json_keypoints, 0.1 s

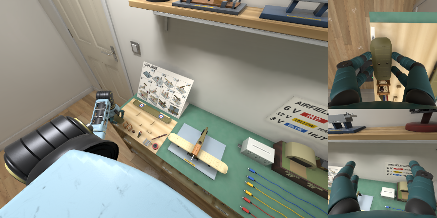R 444 -305 588, 94 18 -29, 17 -98 -5, 112, tips 19 -66 131, 19 66 131, -19 66 131, -19 -66 131. L 304 552 66, 1 5 -100, 100 -2 1, 39, tips 19 25 131, 19 -30 131, -19 -27 131, -19 28 131. Base. Head 33 52. Camera 115 41 729, 52 34 -79, 54 -84 0
{"right": {"points": [331.0, -326.2, 623.5, 432.3, -239.8, 591.7, 455.0, -369.3, 584.9], "thumb": [18.6, -65.9, 131.2], "index": [18.6, 65.7, 131.2], "middle": [-18.6, 65.7, 131.2], "ring": [-18.6, -65.7, 131.2]}, "left": {"points": [302.9, 545.8, 185.4, 333.2, 551.1, 65.8, 274.4, 552.1, 65.4], "thumb": [18.6, 25.5, 130.8], "index": [18.6, -29.6, 131.2], "middle": [-18.6, -27.4, 130.6], "ring": [-18.6, 27.8, 130.7]}, "base": [0.0, 0.0, 0.000], "head": [0.576, 0.907]}

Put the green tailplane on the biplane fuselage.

{"right": {"points": [331.1, -326.4, 623.4, 432.4, -240.0, 591.8, 455.2, -369.5, 585.0]}, "left": {"points": [303.1, 527.2, 224.9, 328.5, 540.3, 106.3, 285.0, 548.4, 106.1], "thumb": [18.6, 22.0, 130.0], "index": [18.6, -22.0, 129.8], "middle": [-18.6, -20.1, 129.1], "ring": [-18.6, 21.5, 129.4]}}
